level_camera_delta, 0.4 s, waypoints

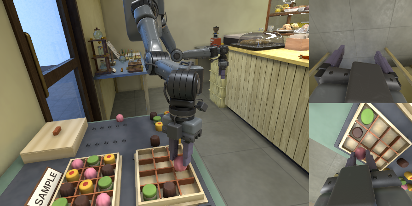R 44 348 417, -7 99 -9, -79 0 62, 32. L 520 430 1488, 0 100 0, -14 0 -99, 94. Base. Camera 1369, -3 39 92, 100 8 0

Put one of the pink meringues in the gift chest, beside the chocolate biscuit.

R517510460499500500498 L500500500 B500500500
